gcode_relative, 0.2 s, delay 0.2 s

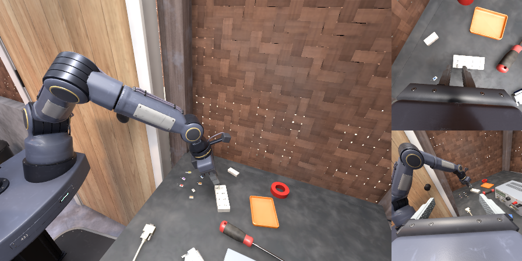R 401 -185 297, 33 94 -13, 90 -35 -24, 110. L 646 254 73, 36 11 -93, 29 -96 0, 26. Camera 710 -239 595, -22 80 -55, 96 26 0

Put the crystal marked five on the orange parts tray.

T2 G91 G1 X5.1 Y0.7 Z-12.8
